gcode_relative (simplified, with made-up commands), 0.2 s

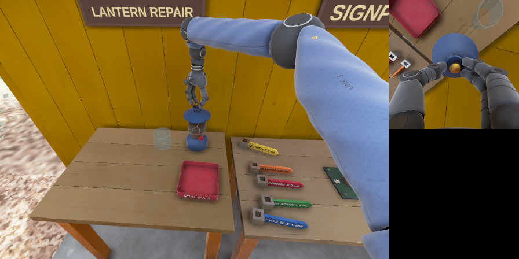R 970 60 316, 0 0 -100, 70 71 0, 33, tips 0 -28 176, 15 27 178, -15 27 178. Camera 145 5 801, 77 7 -63, 8 -100 0

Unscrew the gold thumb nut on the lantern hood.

G91 G1 X-0.2 Y0.6 Z-0.5 A0.0 B0.0 C-19.9 S32.9
